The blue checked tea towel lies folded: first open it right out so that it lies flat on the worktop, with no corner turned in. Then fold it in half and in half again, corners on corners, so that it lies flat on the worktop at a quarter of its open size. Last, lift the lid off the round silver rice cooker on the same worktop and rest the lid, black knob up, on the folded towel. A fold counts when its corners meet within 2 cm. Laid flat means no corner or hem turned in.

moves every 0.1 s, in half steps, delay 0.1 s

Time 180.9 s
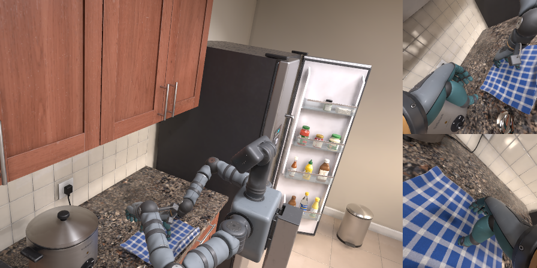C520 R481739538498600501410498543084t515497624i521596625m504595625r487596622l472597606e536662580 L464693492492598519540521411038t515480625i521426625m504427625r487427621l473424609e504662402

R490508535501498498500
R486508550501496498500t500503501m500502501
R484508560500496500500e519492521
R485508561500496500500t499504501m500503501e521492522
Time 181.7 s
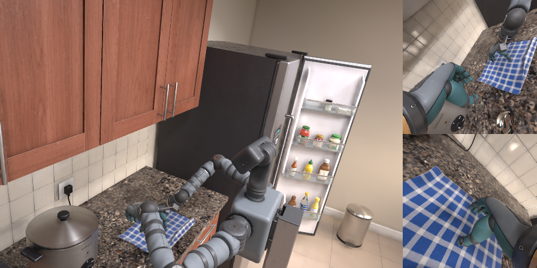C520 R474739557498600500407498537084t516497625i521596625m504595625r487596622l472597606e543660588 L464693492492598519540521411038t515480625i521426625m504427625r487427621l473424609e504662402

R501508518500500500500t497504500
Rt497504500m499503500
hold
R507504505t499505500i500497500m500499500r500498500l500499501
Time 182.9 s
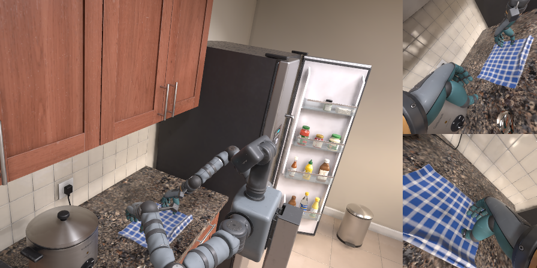C520 R494724568499600500408499540035t515522624i521571625m504572626r487572622l473574609e565650599 L464693492492598519540521411038t515480625i521426625m504427625r487427621l473424609e505662402

R597498532501506498500t500499500i500499500m500499500e597522532
R592504530500506500500t501512497i500492498m500495498e600534524
R558504518t500502500i500499500m500499500e564526512
R519502506t500507499i500497500m500497500
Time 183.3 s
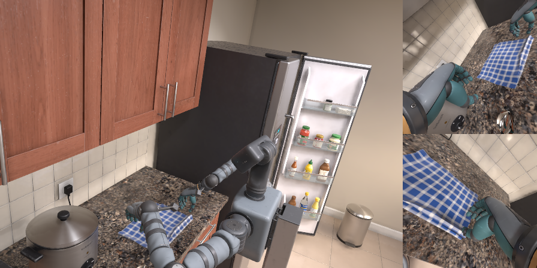C520 R511724574499600500410499543024t516528623i521566624m504569625r487571622l473572609e585655604 L464693493492598519540521411038t515480625i521426625m504427625r487427621l473424609e504662402

Rt499495501i500504501m500501501
R499500497m500501500
R503504497
R511520494
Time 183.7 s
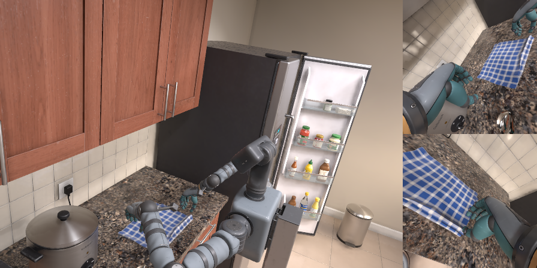C520 R511724574499600500410499543030t515525624i521569625m504569625r487571622l473572609e585656604 L464693493492598519540521411038t515480625i521426625m504427625r487427621l473424609e504662402

R517540490
R513542490
R509536493e491526501
R505530498e494526500
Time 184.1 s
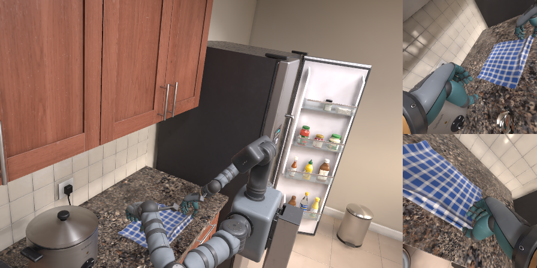C520 R514733572500600500410500543031t515524624i521570625m504570625r487571622l473572609e583660605 L464693493492598519540521411038t515480625i521426625m504427625r487427621l473424609e504662402

R504524500
hold
R503502499
hold
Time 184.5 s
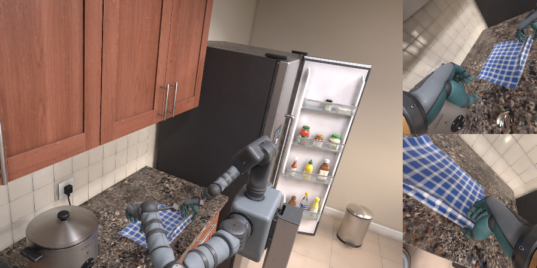C520 R514736572500600500410499543031t515524624i521570625m504570625r487571622l473572609e583663605 L464693493492598519540521411038t515480625i521426625m504427625r487427621l473424609e504662402

hold
Rt500505500i500495500m500495500r500495500l500495500
hold
Ri500495500m500495500r500494500l500495500
Rt500504500i500495500m500495500r500494500l500495500
Ri500495500m500495500r500494500l500495500
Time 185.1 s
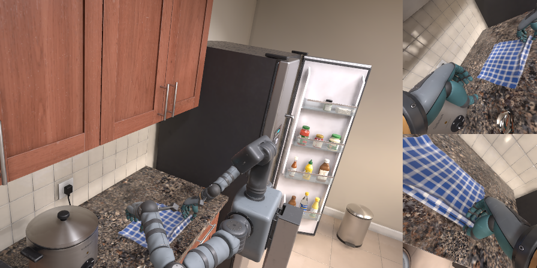C520 R514736572500600500410500543021t515528624i521565625m504565625r487565622l473567609e583663605 L464693493492598519540521411038t515480625i521426625m504427625r487427621l473424609e504662402

Rt500503500i500495500m500495500r500494500l500495500
Rt500503500i500494500m500495500r500494500l500495500
Rt500504500i500494500m500495500r500494500l500494500
Rt500504500i500494500m500495500r500494500l500494500
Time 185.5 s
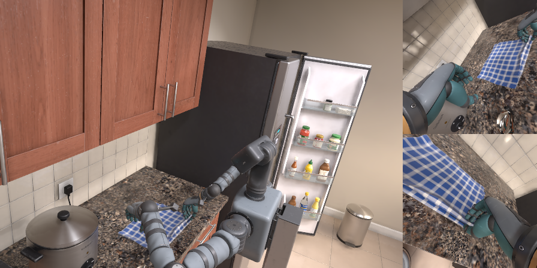C520 R514736572500600500410500543011t515532624i521558626m504558625r487557622l473561609e583663605 L464693493492598519540521411038t515480625i521426625m504427625r487427621l473424609e504662402

Rt500504500i500494500m500495500r500494500l500494500
Rt500504500i500494499m500495500r500494500l500494500
Rt500504500i500493498m500494499r500494500l500494500
Rt500505500m500494499l500495500
